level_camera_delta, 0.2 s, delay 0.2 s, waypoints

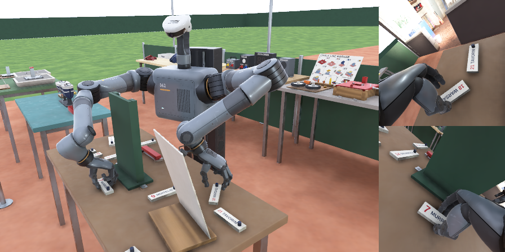R -355 595 1015, 0 100 -1, 82 1 58, 28, tips 17 24 124, 25 68 125, 6 68 125, -13 40 65. L 77 564 936, 0 100 1, -98 -1 22, 44, tips 17 -16 124, 26 -77 125, 6 -77 125, -13 -40 66. Base. Camera 612, -1 34 94, 100 3 0

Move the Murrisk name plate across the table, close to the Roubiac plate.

R498492503500500500484t501513497i499493499m500493498r500500497 L500500500500500500499t500501500i500500500m500501500r500500499 B500500500
